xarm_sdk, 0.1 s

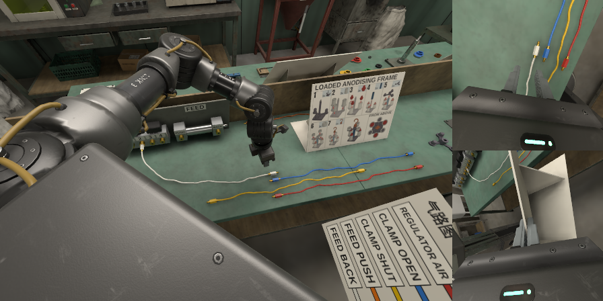R 330 -376 319, 6 62 -79, 53 -69 -50, 3. L 527 131 103, 16 -16 -97, -69 -72 0, 31. Base. Head 33 55. Camera 111 38 738, 48 31 -82, 54 -84 0
right.set_servo_cartesian([330.1, -375.7, 319.3, -147.7, -21.6, 24.6])
right.set_gripper_position(21)
left.set_servo_cartesian([527.4, 130.8, 103.1, 180.0, -12.9, -43.8])
left.set_gripper_position(240)
base.move(0.0, 0.0, 0.0)
head.move(32.9, 55.0)

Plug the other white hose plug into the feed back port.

right.set_servo_cartesian([329.9, -374.9, 320.4, -147.4, -21.6, 24.5])
right.set_gripper_position(0)
left.set_servo_cartesian([535.9, 112.2, 86.0, 180.0, -12.9, -45.3])
base.move(0.2, 0.0, 0.0)
